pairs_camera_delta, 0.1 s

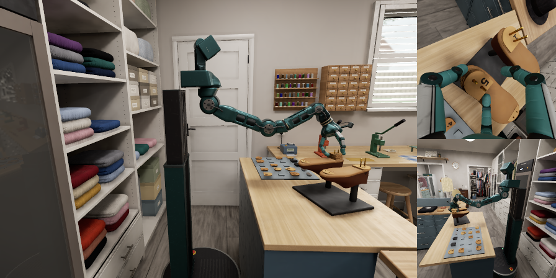R 650 65 1079, 10 94 -33, -87 -8 -48, 72, tips 0 -49 153, 34 20 153, -39 23 152. Base. Camera 1433, -2 -98 -21

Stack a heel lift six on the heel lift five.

position x=+0 y=+0 z=+0 grip=-5 thumb thumb_x=+0 thumb_y=+4 thumb_z=+0 index index_x=+0 index_y=-1 index_z=+0 middle middle_x=+2 middle_y=-1 middle_z=+0 | base forward=+0 left=+0 turn_left=+0.0
